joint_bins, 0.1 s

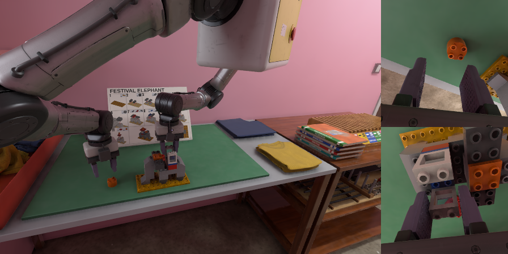R joints 31 4 -90 105 32 -100 -46, 216 99 132, 0 0 -100, 61 79 0, 36. L joints 33 56 -77 110 47 -69 39, 344 287 91, -1 0 -100, -34 -94 0, 46. Torso joints 520. Base. Camera -194 586 486, 51 -77 -38, -83 -56 4

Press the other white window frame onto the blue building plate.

128 128 128 128 128 128 128 125 128 128 128 128 128 128 128 125 128 128 128 128
